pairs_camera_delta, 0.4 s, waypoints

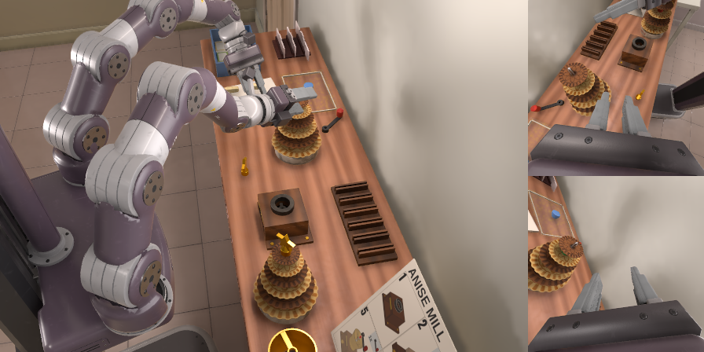R 96 -182 1216, 75 -22 62, 46 -49 -74, 52. L -18 -219 1351, 38 92 10, -91 39 -17, 26. Base. Camera 1035, -3 -68 -73

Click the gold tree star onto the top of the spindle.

R: position x=+1 y=+0 z=+0 rotation rx=-0.1 ry=-0.4 rz=+0.2 | L: position x=-16 y=+56 z=+1 rotation rx=-7.3 ry=+8.7 rz=+12.0 | base forward=+0 left=+0 turn_left=+0.0
